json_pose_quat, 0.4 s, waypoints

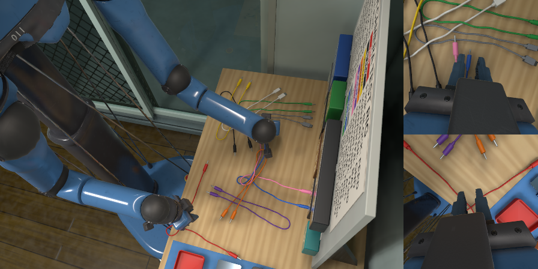R 320 -167 96, 18 23 -95, 78 -63 0, 20. L 482 232 52, -7 57 -82, 99 12 0, 23. Base. Camera 599 -380 1156, -27 41 -87, 95 28 -16
{"right": {"position": [0.320, -0.167, 0.096], "rotation": [0.066, -0.893, -0.424, -0.135], "gripper": 0.020}, "left": {"position": [0.482, 0.232, 0.052], "rotation": [0.227, -0.632, -0.714, -0.198], "gripper": 0.023}, "base": [0.000, 0.000, 0.000]}

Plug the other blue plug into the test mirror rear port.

{"left": {"position": [0.481, 0.233, 0.018], "rotation": [0.229, -0.627, -0.718, -0.199]}}
